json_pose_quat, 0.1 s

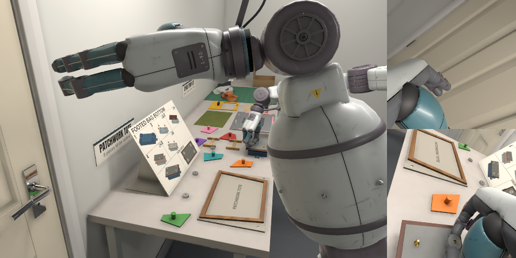R 689 -571 45, -2 -1 -100, 46 89 -2, 8, tips 24 38 133, 27 77 135, 9 56 79. L 838 366 588, 89 -45 -9, -43 -88 19, 119, tips 21 14 152, 30 -130 154, 6 -130 154. Base. Camera 608 736 636, 26 -89 -36, -96 -28 -1
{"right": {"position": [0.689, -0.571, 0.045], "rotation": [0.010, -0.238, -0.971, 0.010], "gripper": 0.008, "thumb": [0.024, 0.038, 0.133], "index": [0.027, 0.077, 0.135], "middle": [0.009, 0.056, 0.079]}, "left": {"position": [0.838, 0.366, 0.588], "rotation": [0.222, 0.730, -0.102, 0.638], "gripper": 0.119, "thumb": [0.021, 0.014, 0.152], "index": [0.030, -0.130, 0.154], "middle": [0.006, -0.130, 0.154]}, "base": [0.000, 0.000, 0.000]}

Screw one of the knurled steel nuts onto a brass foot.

{"right": {"position": [0.689, -0.573, 0.045], "rotation": [0.000, -0.403, -0.915, 0.000], "gripper": 0.000, "thumb": [0.025, 0.044, 0.130], "index": [0.027, 0.071, 0.133]}, "left": {"position": [0.839, 0.366, 0.588], "rotation": [0.221, 0.731, -0.101, 0.638], "thumb": [0.021, 0.013, 0.152]}}
